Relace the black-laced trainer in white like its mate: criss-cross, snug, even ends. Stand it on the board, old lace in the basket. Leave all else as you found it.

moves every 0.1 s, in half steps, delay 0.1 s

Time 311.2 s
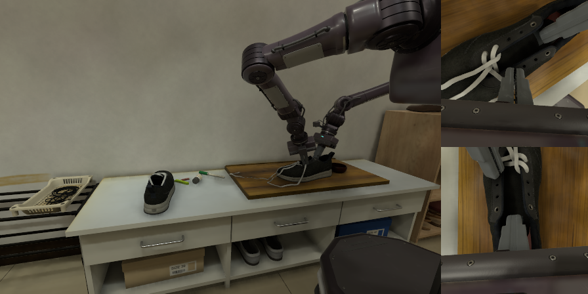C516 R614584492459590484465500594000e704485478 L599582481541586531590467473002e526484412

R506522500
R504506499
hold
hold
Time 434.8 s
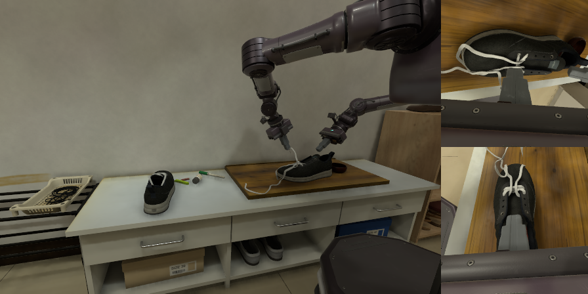C516 R617569494429564472464500593000e723498469 L575566487547588509581453535000e525478413

L414498490514504511500e480480468
L411496489514506511500
L411496489514506513500
L413498488514504513500
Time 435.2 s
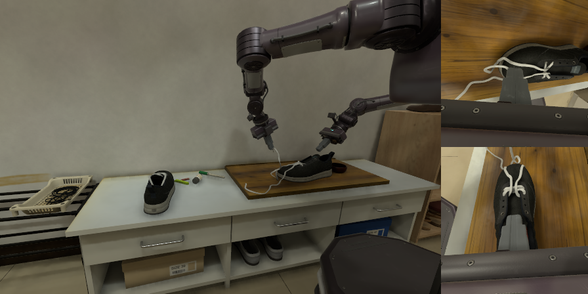C516 R617569494429564472464500593000e723497469 L555566485540590516586457527000e521474404

L413498488514504513500
L413498488514506511500
L414496490514506511500
L414496490514504513500
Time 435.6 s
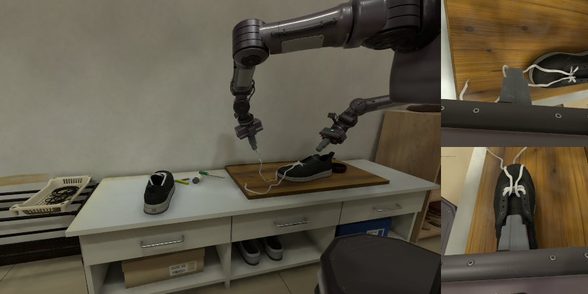C516 R617569494429564472464500593000e723497469 L535566483533591524591462519000e518472396

L413496488514504513500
L419500488514506511500
L436508489514506513500
L457518494517506516500
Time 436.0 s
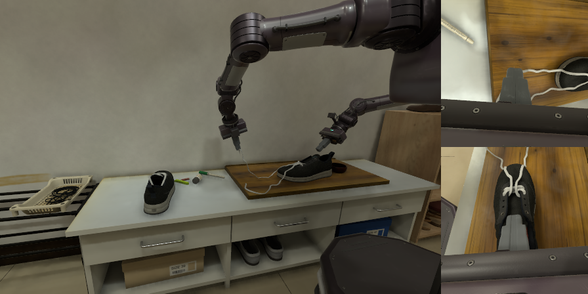C516 R617569494429565472464500593000e723497469 L518567480526591533594469511000e517472391

L476522497522508519500
L493524498525510520500
L504528499527510521500
L509532502527510521500
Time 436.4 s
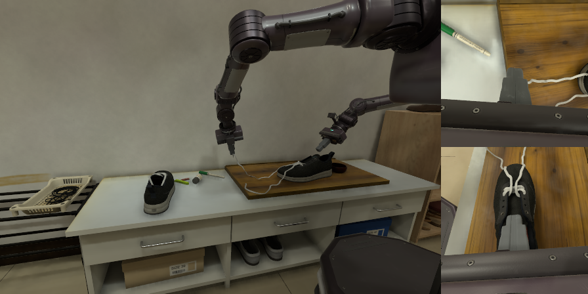C516 R617569494429564472464500593000e723497469 L514573480516586548598482500000e516473383

L511532503527510521500
L516530506527508521500
L525530507519506515500
L533528513511504509500
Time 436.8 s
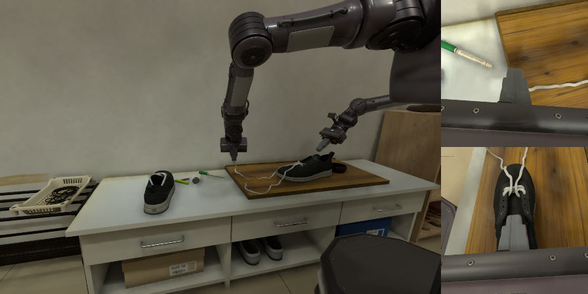C516 R617569494429565472464500593000e723497469 L518580481507578562600498492000e516476381

L540526522506502505500e506518534
L545524526
L545520533502500501500
L543520531
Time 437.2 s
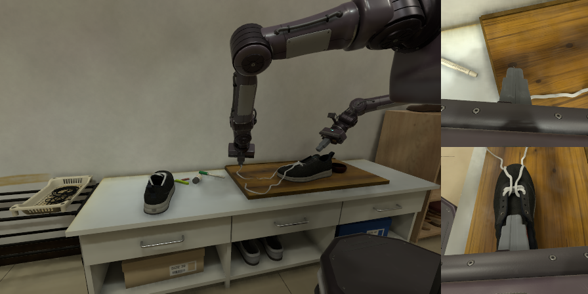C516 R617569494429564472464500593000e723497469 L527586487506577564600500491000e518481388

L531512535
L520506540
L513502544
L509500545
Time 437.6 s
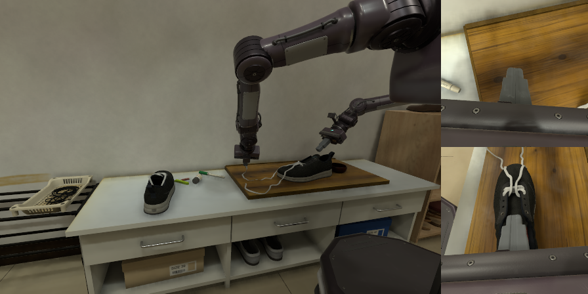C516 R617569494429565472464500593000e723497469 L532589496506576564600500491000e521484395

L507500546
L508500541
L504504522
L501512496
